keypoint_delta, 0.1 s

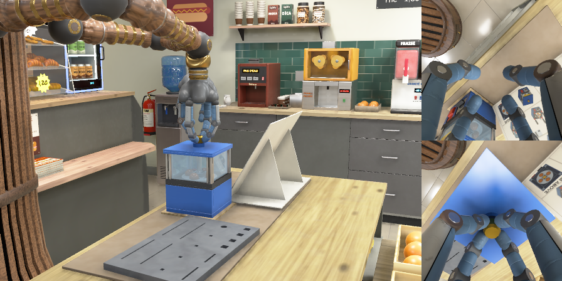R -39 250 1430, 0 100 0, 89 0 -46, 20, tips 0 -19 178, 20 0 177, 0 21 178, -20 0 177. L -55 235 1740, 0 100 0, 41 0 91, 56, tips 0 38 179, 38 0 179, 0 -38 179, -38 0 179. Base. Camera 493, 0 18 98, 100 1 0

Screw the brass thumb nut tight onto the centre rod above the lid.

R500499499521499503482499501t500521487i471503481m498470480r529497481 L500500500502499505498499497t500500500i500500500m500500500r500500500 B500500500
